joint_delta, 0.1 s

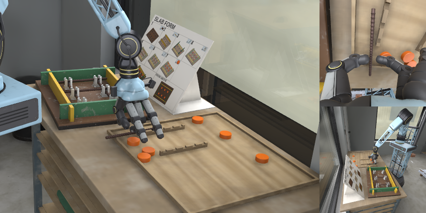R joints -36 53 -40 120 58 30 56, 594 1 833, -3 -10 -99, -20 -97 11, 16, tips 0 -21 157, 30 124 157, 0 19 160, -30 125 157. Torso joints 569. Camera -492 -1059 1556, 70 60 -39, 67 -74 6

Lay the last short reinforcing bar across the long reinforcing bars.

R495518503494503492513499t500500500i500500500m500500500r500500500
